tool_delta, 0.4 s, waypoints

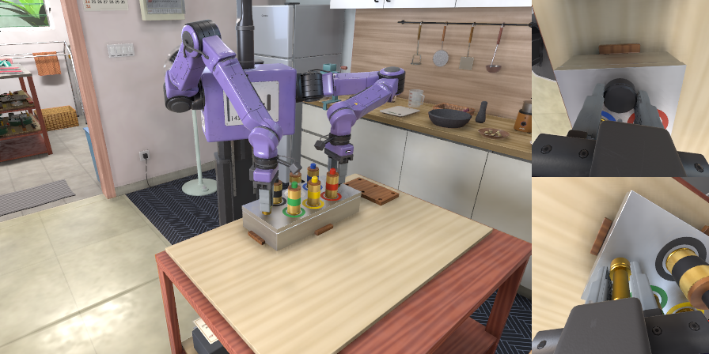R -1 514 926, 0 100 0, 25 0 97, 26. L 234 513 1110, 0 100 0, 42 0 -91, 40. Base. Camera 634, 0 42 91, 100 1 0

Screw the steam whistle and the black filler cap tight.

R500500501500500461513 L500500501500500462513 B500500500
